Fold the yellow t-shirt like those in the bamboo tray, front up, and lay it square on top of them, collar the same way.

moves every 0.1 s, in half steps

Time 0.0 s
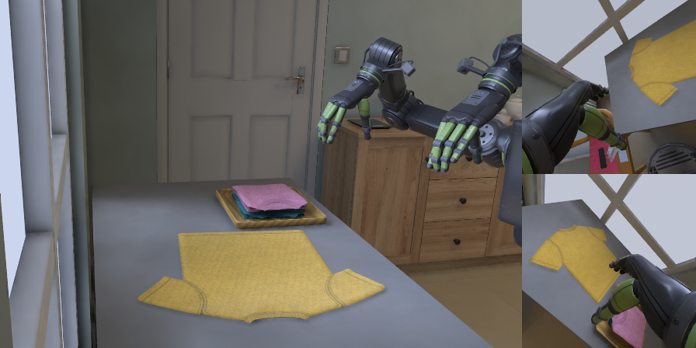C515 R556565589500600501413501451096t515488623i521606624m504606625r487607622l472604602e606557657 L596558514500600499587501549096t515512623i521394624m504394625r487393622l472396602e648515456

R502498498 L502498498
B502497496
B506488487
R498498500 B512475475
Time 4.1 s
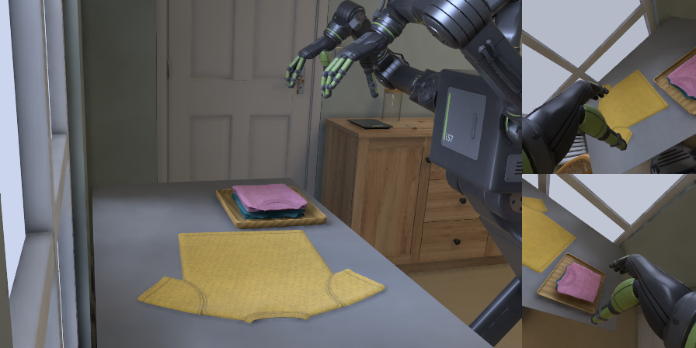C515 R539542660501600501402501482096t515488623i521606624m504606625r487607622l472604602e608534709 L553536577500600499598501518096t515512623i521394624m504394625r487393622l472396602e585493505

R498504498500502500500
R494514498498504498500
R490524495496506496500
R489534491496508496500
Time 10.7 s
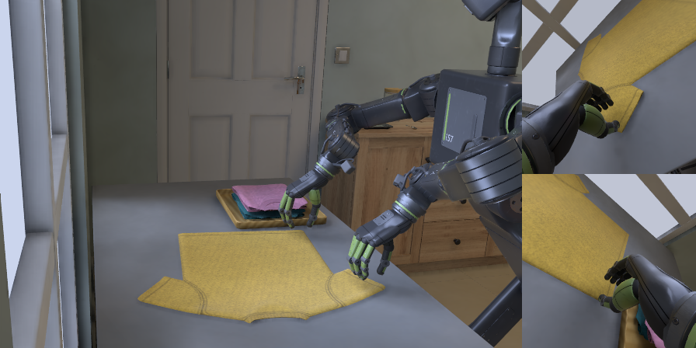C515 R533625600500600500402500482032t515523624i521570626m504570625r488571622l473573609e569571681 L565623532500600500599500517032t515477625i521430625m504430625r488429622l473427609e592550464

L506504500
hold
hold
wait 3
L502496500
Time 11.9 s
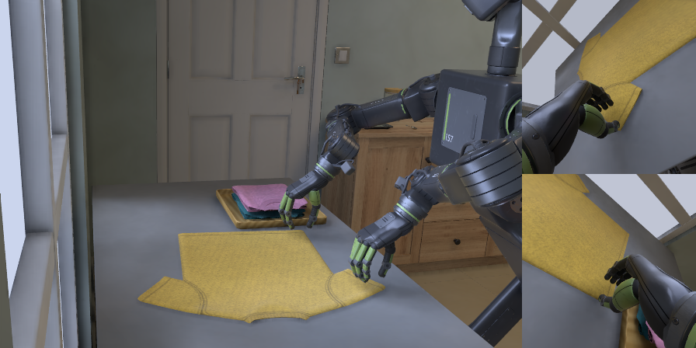C515 R533625600500600500402500482032t515523624i521570626m504570625r488571622l473573609e569571681 L566625532500600500598500517032t515477625i521430625m504430625r488429622l473427609e593550464

R500510500 L500510494
R500508500 L498508496
R500508500 L500510496
R500508498 L502510496
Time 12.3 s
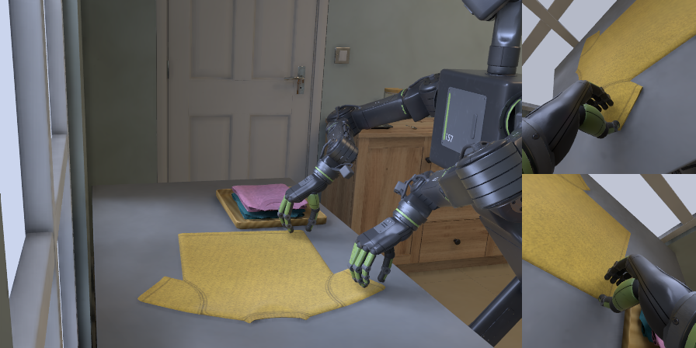C515 R532628600500600500402500482032t515523624i521570626m504570625r488571622l473573609e570572681 L566628531500600500599500517032t515477625i521430625m504430625r488429622l473427609e593551464

hold
R502500500
hold
R502498500
hold
R502502500e496496496 L500502500
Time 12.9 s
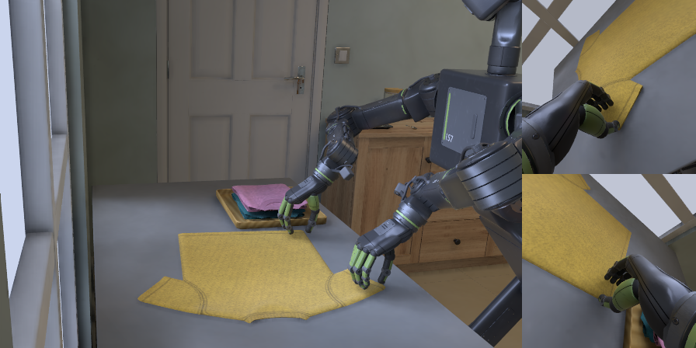C515 R532629600500600500402500482032t515523624i521570626m504570625r488571622l473573609e570572681 L566628531500600500598500517032t515477625i521430625m504430625r488429622l473427609e593551464

R502506500 L500508500
R500504500 L502506500
R502502500
hold
hold
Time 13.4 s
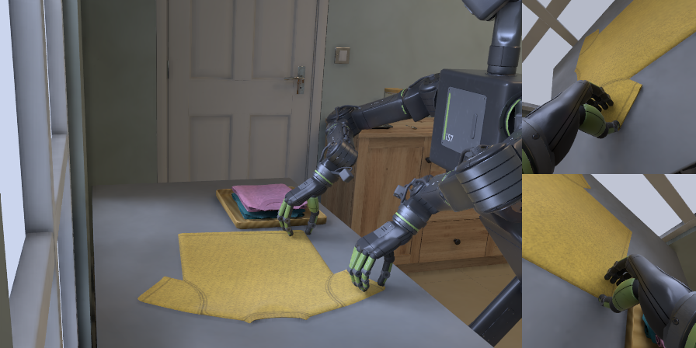C515 R532630600500600500402500482032t515523624i521570626m504570625r488571622l473573609e569572681 L566629531500600500599500517032t515477625i521430625m504430625r488429622l473427609e593552464

R502500500 L502502500
R502504500 L502504500
hold
hold
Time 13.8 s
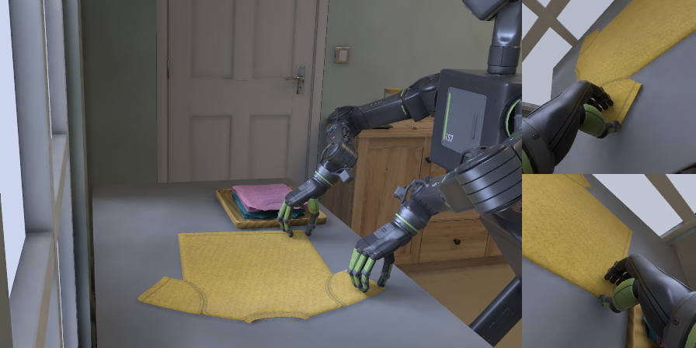C515 R532631600500600500402500482032t515523624i521570626m504570625r488571622l473573609e570572681 L566630531500600500598500517032t515477625i521430625m504430625r488429622l473427609e593553464

hold
R502502498 L502502500m500499500
R502506498 L502504500
R502504500 L502504498
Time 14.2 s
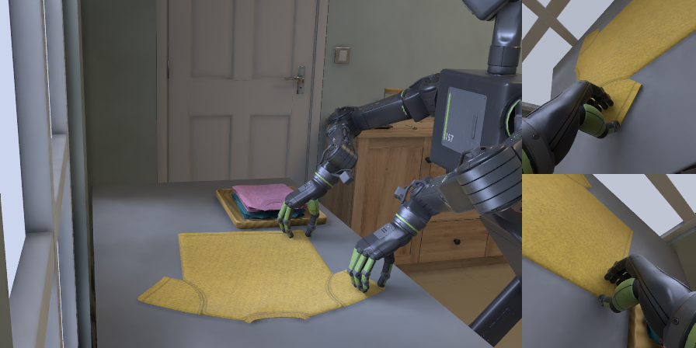C515 R532631600500600500402500482032t515523624i521570626m504570625r488571622l473573609e570573681 L566630531500600500599500517032t515477625i521430625m504430625r488429622l473427609e593553464

hold
R500502500502500498500 Lt500500499
Rm500501501
hold
